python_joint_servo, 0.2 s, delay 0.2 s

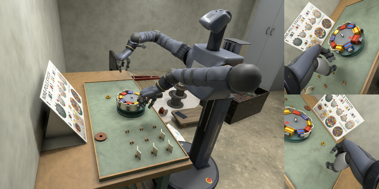R joints 122 77 -111 121 -93 60 -156, 481 -289 175, 0 1 -100, 92 39 0, 20, tips 15 22 124, 15 72 126, 6 44 74, -10 40 66, -21 39 59. L joints 122 42 -122 129 64 -46 66, 456 83 122, 3 -1 -100, -83 55 -3, 16, tips 15 -32 124, 24 -62 125, 6 -62 125, -10 -41 65, -21 -39 59. Torso joints 619. Base. Camera 795 808 628, -34 -81 -48, -93 34 9
right.servo_j([2.122, 1.347, -1.944, 2.118, -1.626, 1.044, -2.727])
right.gripper.move(0.020)
right.move_thumb(0.015, 0.022, 0.124)
right.move_index(0.015, 0.072, 0.126)
right.move_middle(0.006, 0.044, 0.074)
right.move_ring(-0.010, 0.040, 0.066)
right.move_little(-0.021, 0.039, 0.059)
left.servo_j([2.121, 0.736, -2.134, 2.260, 1.117, -0.804, 1.159])
left.gripper.move(0.016)
left.move_thumb(0.015, -0.032, 0.124)
left.move_index(0.024, -0.062, 0.125)
left.move_middle(0.006, -0.062, 0.125)
left.move_ring(-0.010, -0.041, 0.065)
left.move_little(-0.021, -0.039, 0.059)
torso.move(0.619)
base.move(0.000, 0.000, 0.000)

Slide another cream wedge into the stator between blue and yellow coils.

right.servo_j([2.123, 1.346, -1.943, 2.118, -1.625, 1.047, -2.727])
right.move_thumb(0.015, 0.023, 0.124)
right.move_middle(0.006, 0.043, 0.074)
right.move_ring(-0.010, 0.040, 0.065)
left.servo_j([2.059, 1.014, -2.183, 2.430, 0.910, -1.080, 1.445])
left.move_thumb(0.015, -0.031, 0.124)
left.move_middle(0.006, -0.063, 0.125)
left.move_little(-0.021, -0.039, 0.060)
torso.move(0.618)
